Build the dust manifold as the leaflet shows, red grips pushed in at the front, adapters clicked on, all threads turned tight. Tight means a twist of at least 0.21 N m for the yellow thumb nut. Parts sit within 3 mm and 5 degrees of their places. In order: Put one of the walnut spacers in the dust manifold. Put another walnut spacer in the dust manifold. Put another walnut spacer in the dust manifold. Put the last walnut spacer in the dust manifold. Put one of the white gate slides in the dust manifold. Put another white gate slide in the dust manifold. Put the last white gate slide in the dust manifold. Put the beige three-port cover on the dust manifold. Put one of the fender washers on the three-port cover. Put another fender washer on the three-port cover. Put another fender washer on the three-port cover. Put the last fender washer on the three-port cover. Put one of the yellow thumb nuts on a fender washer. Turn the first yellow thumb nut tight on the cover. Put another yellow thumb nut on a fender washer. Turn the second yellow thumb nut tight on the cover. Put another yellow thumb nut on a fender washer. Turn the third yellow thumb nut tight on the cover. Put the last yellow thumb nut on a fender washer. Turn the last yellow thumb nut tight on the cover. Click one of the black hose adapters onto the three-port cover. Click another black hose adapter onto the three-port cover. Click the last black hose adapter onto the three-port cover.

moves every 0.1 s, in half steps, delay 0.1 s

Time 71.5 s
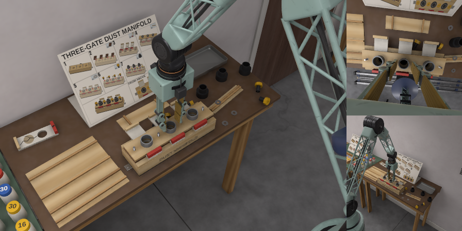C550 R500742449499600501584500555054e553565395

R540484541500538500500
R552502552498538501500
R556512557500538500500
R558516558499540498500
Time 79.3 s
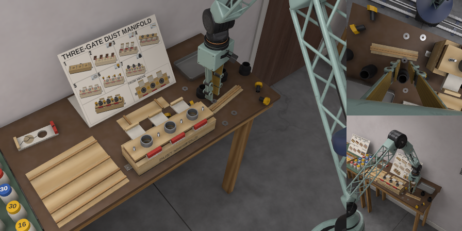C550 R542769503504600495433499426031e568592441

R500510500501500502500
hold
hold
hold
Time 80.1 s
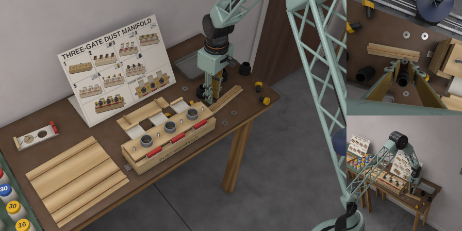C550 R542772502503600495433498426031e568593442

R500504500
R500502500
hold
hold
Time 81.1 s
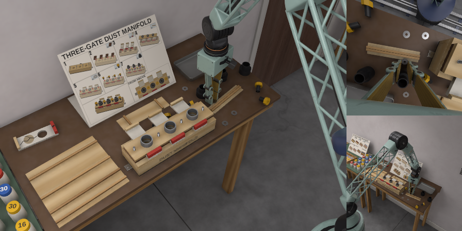C550 R542772502503600496433499426022e568593442

hold
R500502500498500501490
hold
R500502500500500500500
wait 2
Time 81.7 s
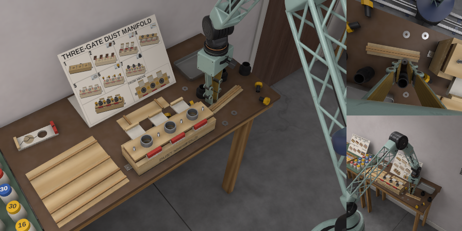C550 R542772502503600496433499426022e568593442

hold
R500490500
R500474500
R500452500500498500500
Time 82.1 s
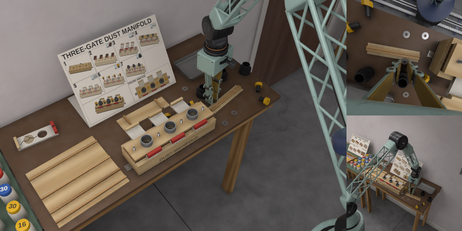C550 R542772502503600496433499426022e568593441

R500438500498494501500
R498428494497486503500
R492428488496478506500
R483440474496470506500
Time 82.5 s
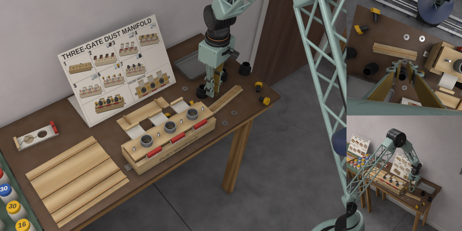C550 R542757502502600496439498421022e572583433

R472458463496464508500
R465472453494462508500
R463476447495462510500
R462482445495462510500
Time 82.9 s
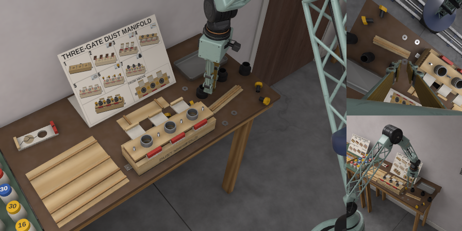C550 R536748493498600494462494408022e571576425

R462480445496462512500
R460480446496462512500
R460480446496462512500
R462480445498462511500
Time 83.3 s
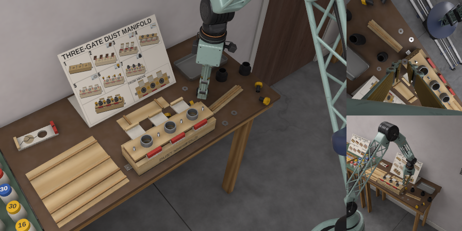C550 R528744482493599492490491401022e570571418

R462482445498460511500
R459480444498460513500
R460480446498462513500
R462480445498462513500
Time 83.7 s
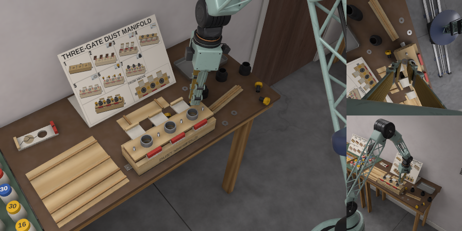C550 R520740470488599490520492402022e569567411

R460484446498462513500
R462494452500462513500
R466508457501464515500
R474530467500470513500
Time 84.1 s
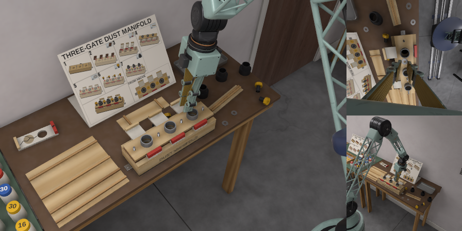C550 R512738459483598487547496412022e567565406

R482546479500476511500
R489544491500484506500
R497528497
R499510498
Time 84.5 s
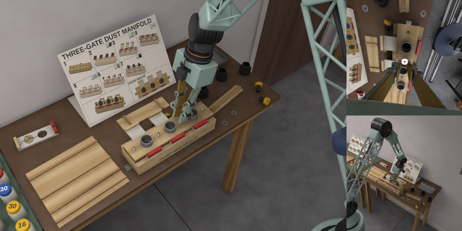C550 R508746455480597484560499420022e563569410

hold
hold
hold
hold
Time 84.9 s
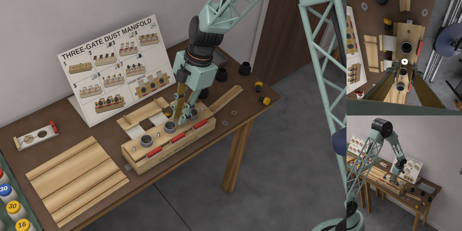C550 R508747455480597485560500420022e563569410

R500502500
R500504500
R501506502
R501506502
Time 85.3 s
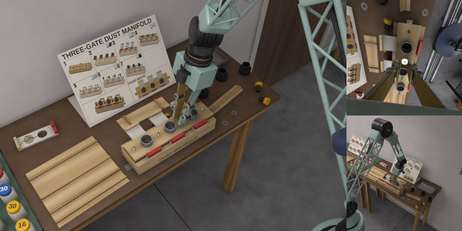C550 R508747455480597485560500420022e563569411

R500506500
R500506500
R500506500
hold
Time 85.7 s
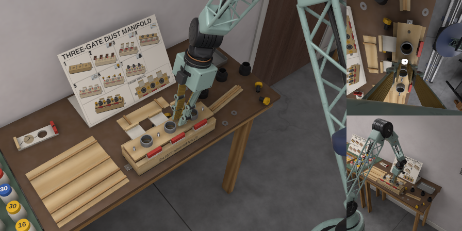C550 R508749455480597485560500420022e563570411

hold
hold
R500504500
R500508500
R498510501
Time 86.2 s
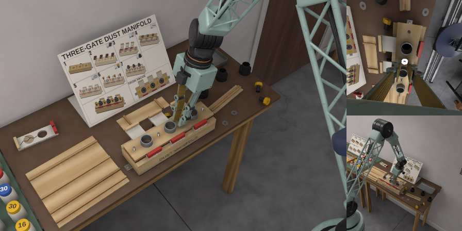C550 R508750455480597485560500420022e562571412

R500510500
hold
hold
R500500500
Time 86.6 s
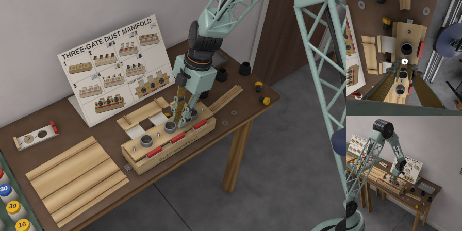C550 R508751455480597485560500420022e562571413

hold
R500500500500500500510
R500500500500500500507
hold
hold
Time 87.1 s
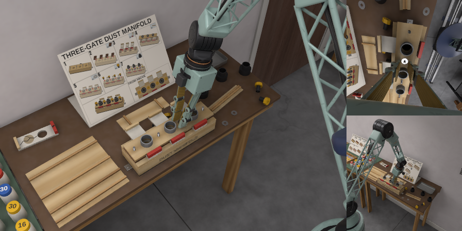C550 R508751455480597485560500420029e562571413

R500500500
R500490500501500502500
R503476501
R510456503501506508500
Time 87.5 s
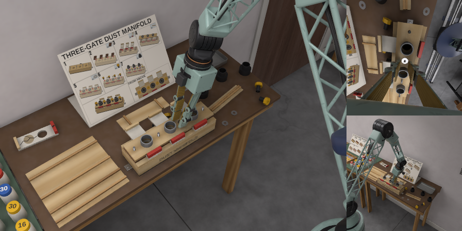C550 R508749455479597485560501420029e563570411

R516446509499512515500
R534454513499518522500
R548474517497520528500
R562494519496522531500
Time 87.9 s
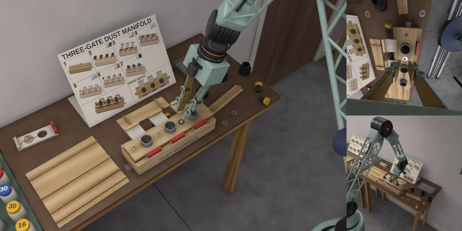C550 R515740458464593488549508413029e576563409

R567506523496524531500
R570514524494524532500
R572514524494522532500
R572514524492520532500
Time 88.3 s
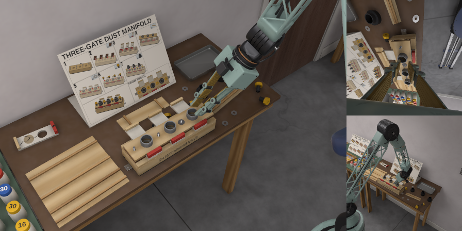C550 R529741463442581494531515406029e592566419

R569514523492520532500
R568514525490520533500
R569512521488518534500
R569514521488516534500
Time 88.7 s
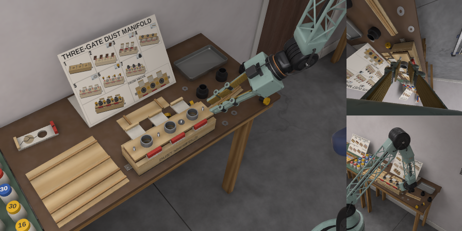C550 R544744468424565499513514402029e611576435

R566520519488514534500
R552534516486514532500
R538548512485512531500
R522562507488510527500
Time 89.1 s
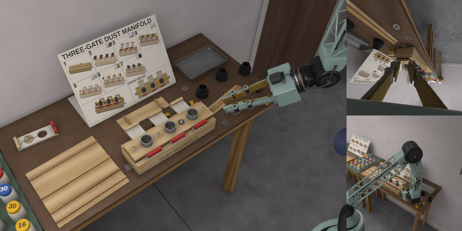C550 R555749471413548502501507400029e625589448

R510574503491508522500
R500578500493504517500
R499572498495502510500
R502554499
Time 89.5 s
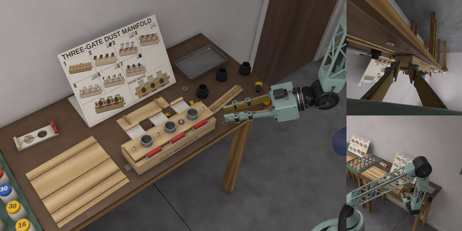C550 R557766472406534503497500400029e636619469

R499536498500502500500
R499520498
hold
hold
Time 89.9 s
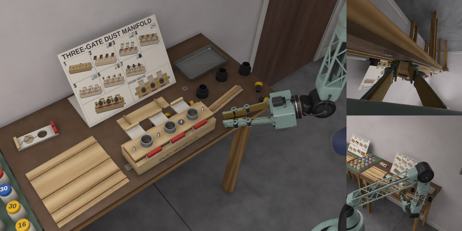C550 R557771472406533504496500400029e637625472

hold
hold
R499502498499500498500
R499506498
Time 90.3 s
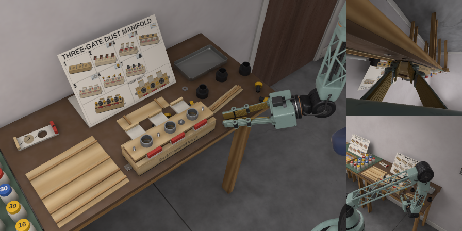C550 R557771472406534504496500400029e637624472

R500508500497500499500
R500508500
hold
R500502500
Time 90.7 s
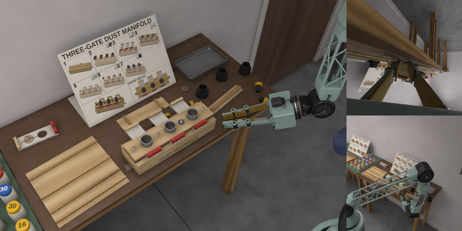C550 R557773471406534504496499400029e637625472

hold
R500502500500500500487
hold
hold
hold
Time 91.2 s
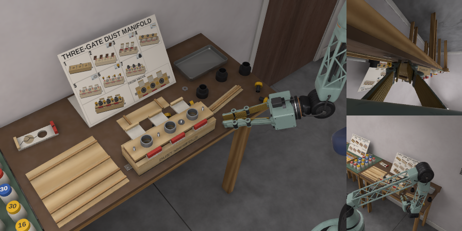C550 R557773472406534504496499400022e637626472

hold
hold
R500502500499500498490
hold
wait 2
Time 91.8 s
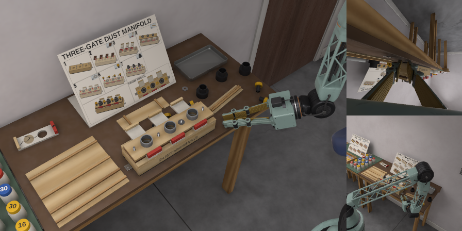C550 R557773472406535504496499400022e637625472

hold
R500492500
R500480500
R499460498
R499444498
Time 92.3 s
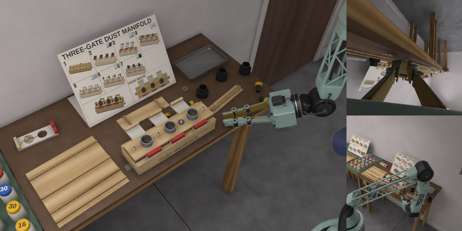C550 R557768471406535504495499400022e636620470

R496430499
R485422501
R466420499
R446424498501500504500
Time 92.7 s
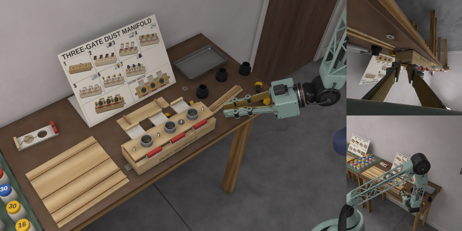C550 R555755471407536504495499400022e634608462

R426442500
R418464501501502504500
R426492500
R443512501
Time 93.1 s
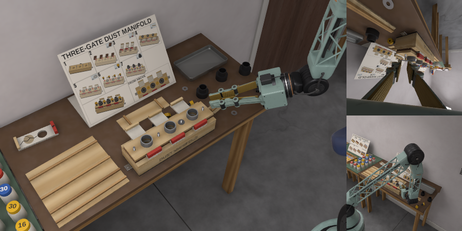C550 R538744471407536504496500400022e617596454

R467520503
R485518501
hold
hold
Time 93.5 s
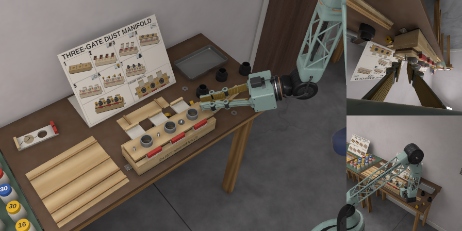C550 R533747471406534505495500400022e613600458

hold
hold
R500502500
R502504499
R502504499
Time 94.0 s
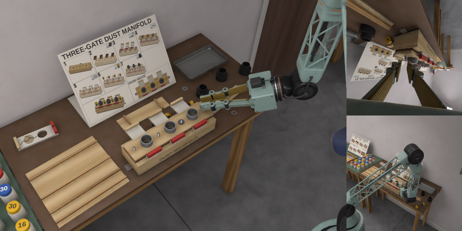C550 R533747471406535505495500400022e613600458

R502506499
R500510500
R500516500
R500518500
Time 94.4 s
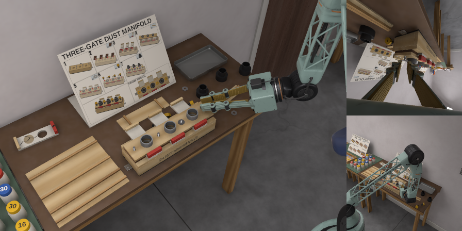C550 R533749471406535505495500400022e613602459

R500516500
R500510500
hold
hold
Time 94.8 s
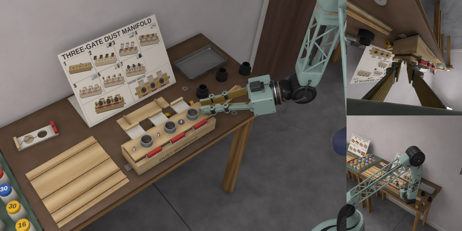C550 R533752471406534505495500400022e613605461

hold
R500502500500500500510
R500502500500500500508
R500500500
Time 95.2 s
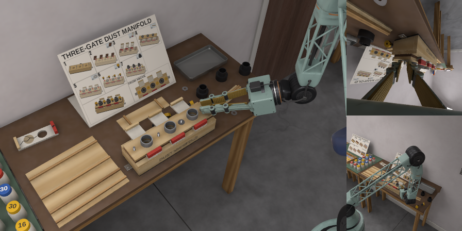C550 R533752471406535505495500400022e613605461

hold
R502494499
R504484499
R517474500
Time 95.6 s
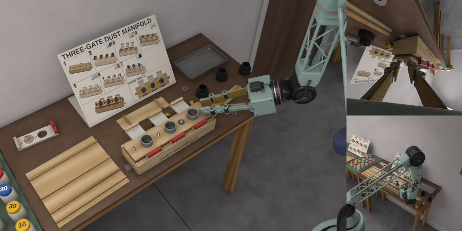C550 R534751471406535505495500400030e613603460

R537468504499500498500
R560478513499498498500
R576506524499496496500
R585536536499494496500
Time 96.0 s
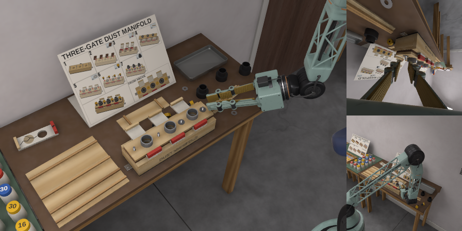C550 R543746473407536505495500400030e623599456

R589552543501492496500
R583560545500492494500
R573564540499494492500
R553564530500496494500
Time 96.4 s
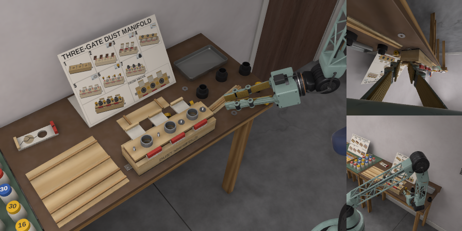C550 R561757482408539500500499400030e638609463

R532562519501498496500
R513554508
R503540501
R500522500
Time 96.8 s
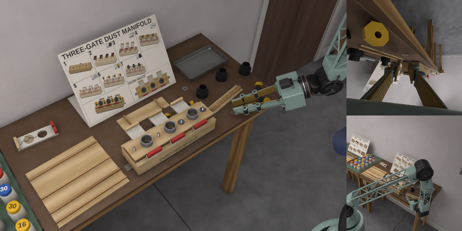C550 R567769485408540497503499400030e642619468

hold
R500502500
hold
hold
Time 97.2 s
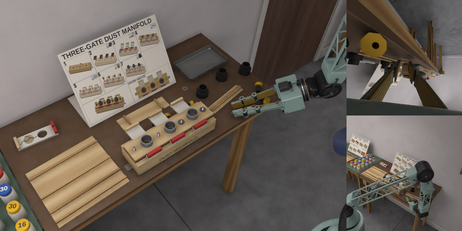C550 R567771485409541498502499400030e642620468

R500502500
R498506501502500499500
R498508501
R500506500
